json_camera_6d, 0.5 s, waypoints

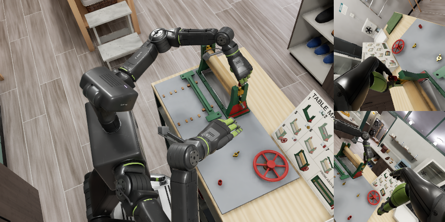R 160 84 937, 34 31 89, 62 -78 3, 96, tips 15 -12 123, 21 106 124, 4 106 125, -13 107 122, -28 104 102. L 324 -129 1321, 33 44 84, -39 -74 54, 5, tips 15 -32 125, 16 -59 126, 7 -45 63, -10 -42 56, -22 -42 51. Base. Camera 1310, -11 -56 -82
{"right": {"position": [0.160, 0.084, 0.937], "rotation": [-0.707, -0.540, 0.455, 0.621, -0.783, 0.034], "gripper": 0.096, "thumb": [0.015, -0.012, 0.123], "index": [0.021, 0.106, 0.124], "middle": [0.004, 0.106, 0.125], "ring": [-0.013, 0.107, 0.122], "little": [-0.028, 0.104, 0.102]}, "left": {"position": [0.324, -0.129, 1.321], "rotation": [-0.860, 0.505, 0.076, -0.388, -0.743, 0.545], "gripper": 0.005, "thumb": [0.015, -0.032, 0.125], "index": [0.016, -0.059, 0.126], "middle": [0.007, -0.045, 0.063], "ring": [-0.010, -0.042, 0.056], "little": [-0.022, -0.042, 0.051]}, "base": [0.000, 0.000, 0.000]}

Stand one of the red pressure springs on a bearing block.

{"right": {"position": [0.160, 0.084, 0.937], "rotation": [-0.707, -0.541, 0.455, 0.621, -0.783, 0.034], "gripper": 0.096, "thumb": [0.015, -0.012, 0.123], "index": [0.021, 0.106, 0.124], "middle": [0.004, 0.106, 0.125], "ring": [-0.013, 0.107, 0.122], "little": [-0.028, 0.104, 0.102]}, "left": {"position": [0.326, -0.114, 1.341], "rotation": [-0.860, 0.504, 0.079, -0.389, -0.748, 0.538], "gripper": 0.000, "thumb": [0.016, -0.044, 0.121], "index": [0.018, -0.049, 0.123], "middle": [0.007, -0.045, 0.063], "ring": [-0.011, -0.042, 0.056], "little": [-0.022, -0.042, 0.051]}, "base": [0.000, 0.000, 0.000]}
